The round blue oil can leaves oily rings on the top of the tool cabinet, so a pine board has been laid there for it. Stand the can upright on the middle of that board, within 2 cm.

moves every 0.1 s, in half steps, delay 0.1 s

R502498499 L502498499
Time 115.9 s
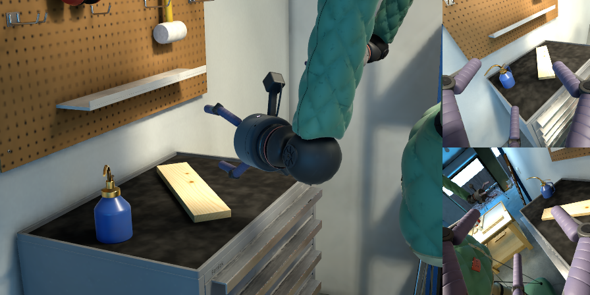C516 R565560646431507428428501569102e639482657 L502565505454507589587481546102e556477454

L498498504497498499500
L491502511493494497500
L478506525488490493500
L464510536481484489500
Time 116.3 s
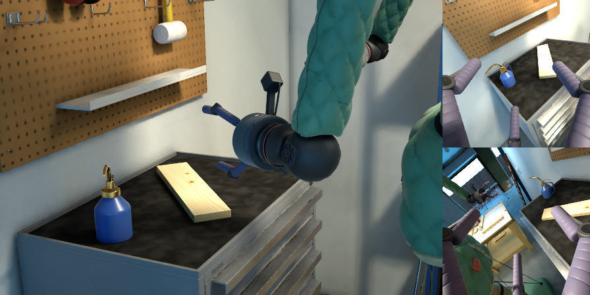C516 R565560646431507428428501569102e639482657 L501566506453510588585481548102e556477454

L450514551474480486500
L444514560470476484500
L440514565469474482500
R504496499 L437514567468474481500
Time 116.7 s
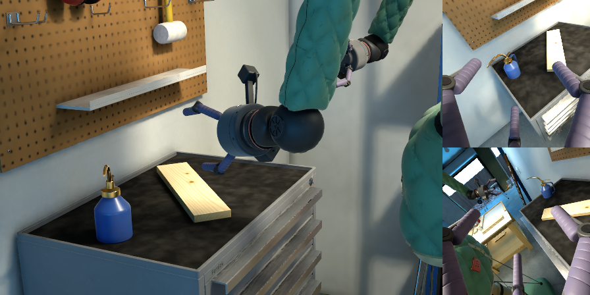C516 R565561646431507428428501569102e639482657 L492569516444526579577483561102e556471462

L435514568469476480500
L433514572468478478500
L431514573467480476500
L429516574465482477500
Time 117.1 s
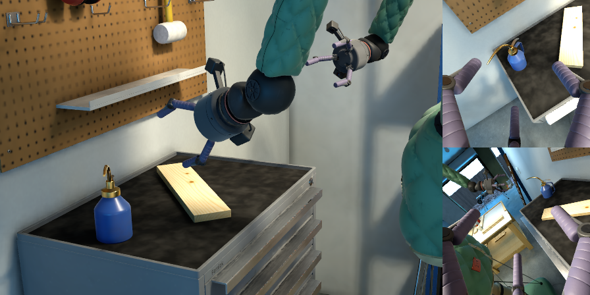C516 R565560646431507428428501569102e639482656 L480572528439547563566486574102e555466473

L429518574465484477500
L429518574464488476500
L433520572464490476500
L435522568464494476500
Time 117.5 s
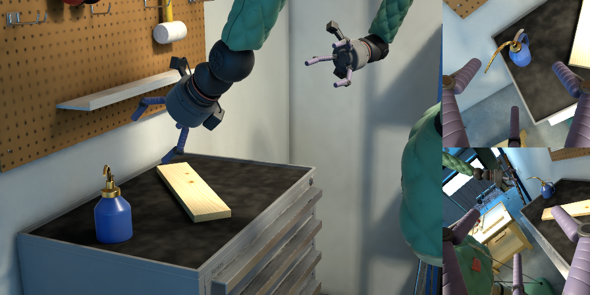C516 R565560646431507428428501569102e639482656 L467576541442567546558494581102e550465485

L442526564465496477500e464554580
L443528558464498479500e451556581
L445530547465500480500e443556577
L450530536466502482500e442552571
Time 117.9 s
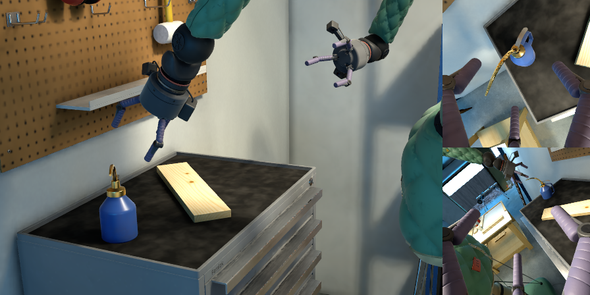C516 R565560646431507428428501569102e639481656 L457580552451582531556502583102e544473499

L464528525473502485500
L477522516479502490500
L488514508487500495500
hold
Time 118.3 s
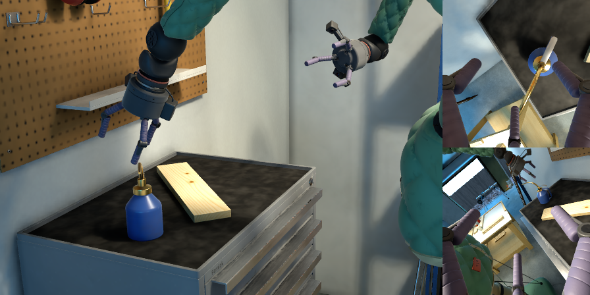C516 R565560646431507428428501569102e639481656 L449586558460591515558512581102e536480509

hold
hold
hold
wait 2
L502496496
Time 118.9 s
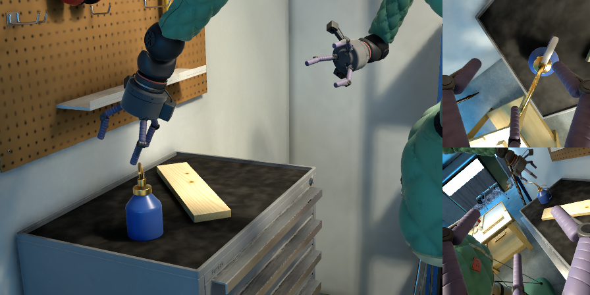C516 R565560646431507428428501569102e639481656 L449587558461591513557513581102e535482511

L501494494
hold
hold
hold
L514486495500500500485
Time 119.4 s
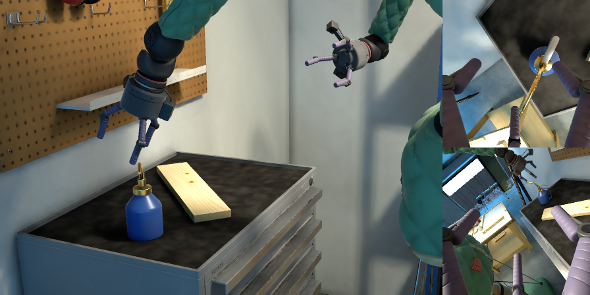C516 R565560646431507428428501569102e639481656 L449586557461591513557513581102e535482511

L528472495
L554456495
L574454498503502501500
L577484506
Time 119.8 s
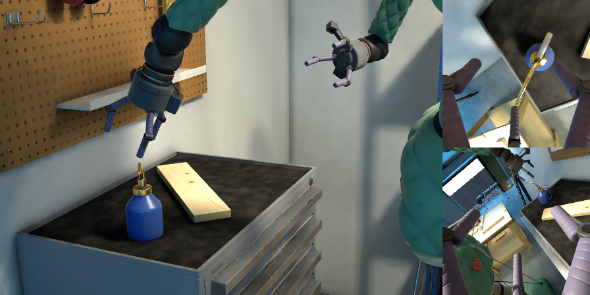C516 R565560646431507428427501569102e639481656 L454582557460591513557513581100e538478509

L561526512503502498500
L530570516
L498590518
L477596516
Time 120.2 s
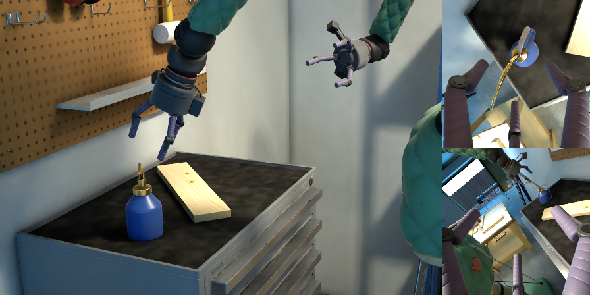C516 R565560646431507428428501569102e639482656 L464587559461591515558512580087e542475508

L470592513
L471578510
L475566510
L480548506
